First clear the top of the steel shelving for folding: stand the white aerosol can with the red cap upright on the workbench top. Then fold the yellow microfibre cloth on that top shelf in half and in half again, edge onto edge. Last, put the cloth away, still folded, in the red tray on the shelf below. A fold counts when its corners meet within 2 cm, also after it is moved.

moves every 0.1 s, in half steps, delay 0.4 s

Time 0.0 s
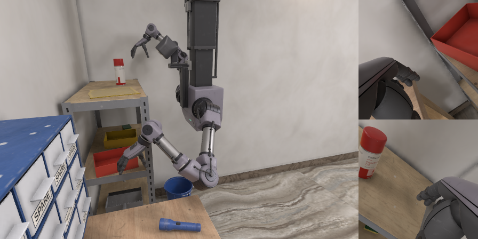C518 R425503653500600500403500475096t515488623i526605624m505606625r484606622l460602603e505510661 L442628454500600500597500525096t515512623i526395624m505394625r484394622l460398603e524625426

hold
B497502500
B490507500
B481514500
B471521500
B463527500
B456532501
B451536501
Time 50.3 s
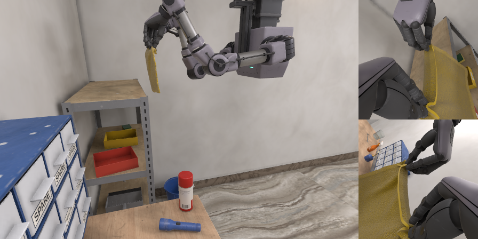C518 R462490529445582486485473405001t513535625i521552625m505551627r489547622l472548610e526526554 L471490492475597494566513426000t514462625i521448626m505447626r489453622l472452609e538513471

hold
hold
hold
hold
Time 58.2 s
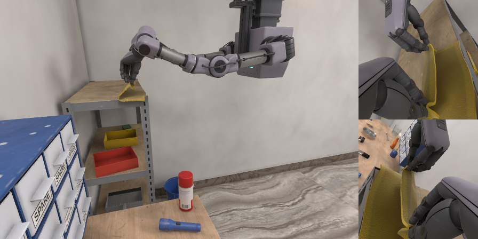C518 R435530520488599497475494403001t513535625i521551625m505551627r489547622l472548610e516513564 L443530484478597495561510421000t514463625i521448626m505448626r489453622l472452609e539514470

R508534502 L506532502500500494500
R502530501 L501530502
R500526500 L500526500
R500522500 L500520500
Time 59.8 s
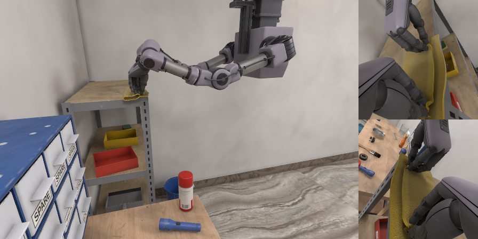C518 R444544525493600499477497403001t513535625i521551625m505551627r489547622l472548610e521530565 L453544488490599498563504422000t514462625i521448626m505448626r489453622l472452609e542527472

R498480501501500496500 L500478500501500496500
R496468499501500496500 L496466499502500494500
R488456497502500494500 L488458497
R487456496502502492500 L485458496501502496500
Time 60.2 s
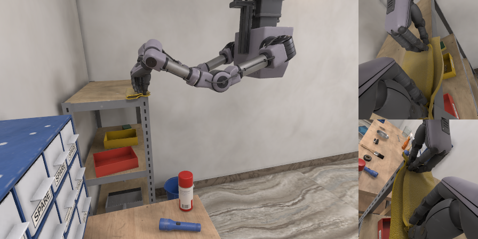C518 R446544527493600498479497402001t513535625i521551625m505551627r489547622l472548610e522532566 L455544490493600498565503424000t514462625i521448626m505448626r489453622l472452609e543530473

R486464498502502494500 L485466496
R488476499501502496500 L487474496500502500500
R494488498 L494488498
hold
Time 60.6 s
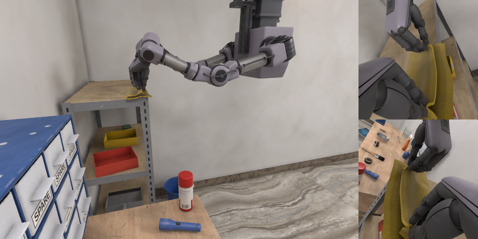C518 R445537526497600500479499402001t513535625i521551625m505551627r489547622l472548610e519525566 L454537490496600499564502424000t514462625i521448626m505448626r489453622l472452609e541524473

L500500500
hold
hold
hold
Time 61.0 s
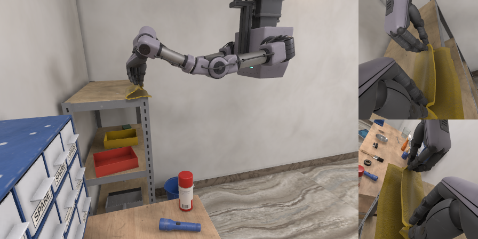C518 R443532526500600500478500403001t513535625i521551625m505551627r489547622l472548610e516517566 L452532489497600499563502423000t514462625i521448626m505448626r489453622l472452609e539515472

hold
R504502501 L502500501501500498500
R508502502 L506502502499502496500
R512506503500502500500 L512506501499502496500
R516512503 L516512503501502496500
R518520503501502498500 L518520503
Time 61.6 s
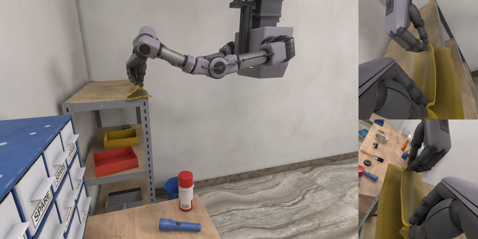C518 R443532526500600500478500402001t513535625i521551625m505551627r489547622l472548610e516517566 L452532489497600499563502423000t514462625i521448626m505448626r489453622l472452609e539515472

R516522503 L516524503
R510518503 L510518503501500498500
R506512502l500501500 L506510502t503481493
Rt503512496i500499499m500499498r500506500l499505500 L502504501t502489495i500504498m500500498r499494500l499494501
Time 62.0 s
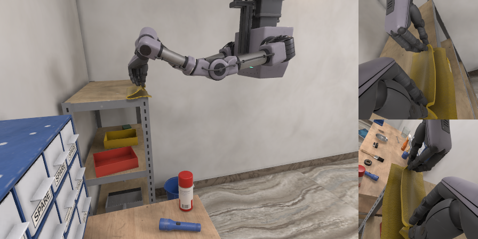C518 R446534527500600500477500403001t513535625i521551625m505551627r489547622l472548610e518522565 L454534490499600500563500422000t514462625i521448626m505448626r489453622l472452609e539517472

Rt502499498i501510500m500511499r499512500l497516501 Lt501503498i501491500m500490499r499489500l497487501
Rt502489499i502519500m500517499r498521500l496518500 Lt501513499i502482500m500485499r498481500l495478501
Rt501486500i502517500m500516499r499515500l496517500 L500500500t501516500i502481499m500483500l497484500
Rm500512500r499510500 Li501487499m500490500l498492499
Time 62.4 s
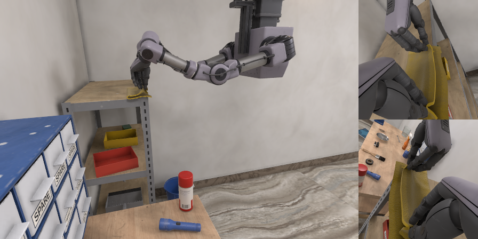C518 R448537527500600500476500403001t513535625i521551625m505551627r489547622l472548610e519527565 L457537490500600500562500422000t514463625i521448626m505448626r489453622l472451609e540522472

Rt500495500i500503500m500505500r500505500l499505499 Lt500505500i500496499r499493500l499497499
Rt500499500
hold
Rr500501500l500501500 Ll500499500
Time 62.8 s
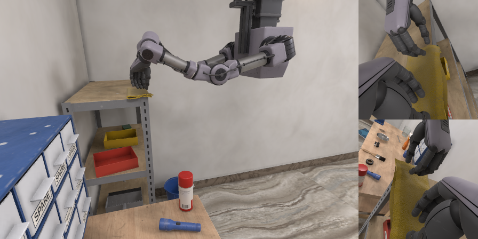C518 R448537527500600501476501403028t515526624i522569625m505567625r488566622l468568610e520527565 L457537490500600500562500422028t515474624i522431625m505432625r488435622l467431610e540522472

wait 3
R500498500 L500498500
R500494500 L500494500
R500492500 L500492500
R500492500 L500492500
R500486500 L500486500
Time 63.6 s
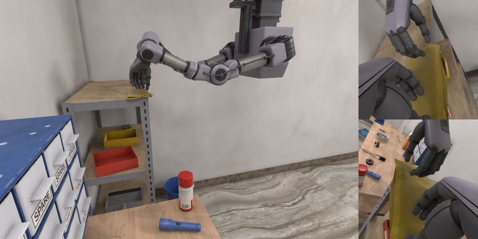C518 R448537527500600501476501403032t515523625i523570625m505571625r487570622l467571609e519527565 L457537490500600500562500422032t515477624i523429625m505430625r487429622l467429609e540522472

R500478500 L500478500
R500460500 L500460500
R500448500 L501448498t500502500i500498500m500497500r500497500l499497500
R498448499499498502500 L501454488503502503500
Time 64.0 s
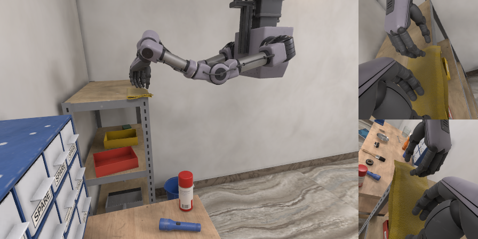C518 R448536527500600501476501403032t515523625i523570625m505571625r487570622l467571609e519526565 L457536490500600500562500422032t515477624i523429625m505430625r487429622l467429609e540522472

R498460501 L507470475509502505500t500502500
R496478501498494501500 L516496459515502504500t500503500i500498500m500498500r500498500l500498500
R493490502498492501500 L521514444521502508500t500502500
R493498504499492502500 L525526436522502511500
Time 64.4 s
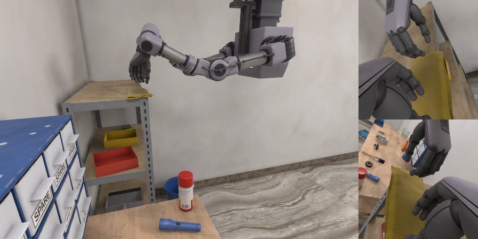C518 R448528527500600500476500403032t515523625i523570625m505571625r487570622l467571609e518521565 L457528490500600500562500422033t515477624i523429625m505429625r487429622l467428609e539517472

R493500504499492502500 L530528434522502511500
R491502504499492504500 L534526433522502511500
R493502502499492504500 L538522434521502513500
R493502502499492502500 L542520435519502514500
